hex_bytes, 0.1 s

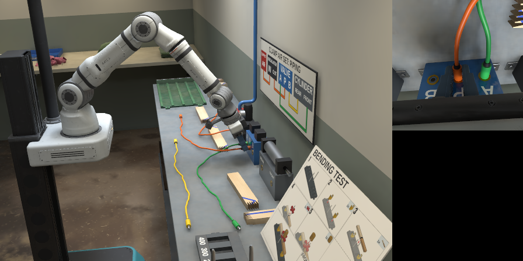R 157 703 1617, 38 92 5, -13 0 99, 13. Base. Camera 755, -2 36 93, 100 4 0

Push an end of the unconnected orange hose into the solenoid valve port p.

800800800800800800B93800800800
